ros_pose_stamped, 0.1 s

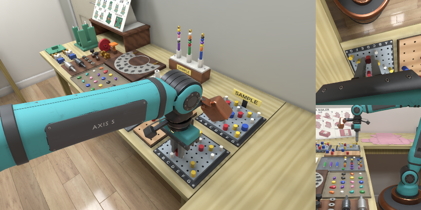R 483 -11 61, 0 1 -100, -8 100 1, 15. Camera 232 -296 565, 42 64 -65, 80 -59 -6
pose: {position: {x: 0.4828, y: -0.0105, z: 0.0605}, orientation: {x: -0.041, y: 0.999, z: 0.005, w: 0.002}}
gripper: {position: 0.0153}

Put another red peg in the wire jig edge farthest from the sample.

pose: {position: {x: 0.4852, y: -0.0284, z: 0.0455}, orientation: {x: -0.042, y: 0.999, z: 0.000, w: 0.001}}
gripper: {position: 0.0003}
